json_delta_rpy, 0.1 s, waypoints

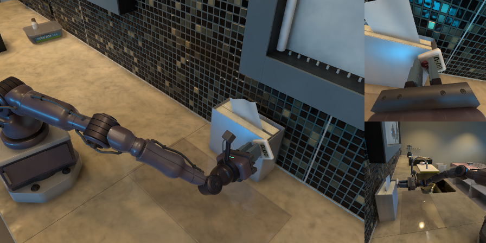R 413 520 157, -16 99 0, 90 14 41, 17. Camera 798 9 772, -63 43 -64, 57 82 0

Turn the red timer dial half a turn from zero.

{"arm": {"position": {"x": -0.9, "y": 0.0, "z": 1.1}, "rotation": {"roll": 1.6, "pitch": -9.7, "yaw": -0.1}, "grip": 0.16}}
